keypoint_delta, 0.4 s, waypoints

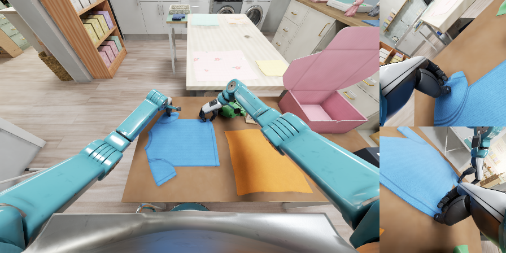R 100 548 441, 0 100 0, -100 0 0, 16, tips 15 29 124, 21 60 125, 4 60 125. L -116 548 491, 0 100 1, 0 1 -100, 14, tips 15 -32 124, 21 -62 125, 4 -60 125. Base. Head 0 54. Camera 1364, 0 81 58, 100 0 0

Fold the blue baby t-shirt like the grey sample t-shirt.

R496504500484500498514500499t500508500i500491500m500492500 L500505495499500512499500485t500493500i500508500m500508500 B500500500 E499499
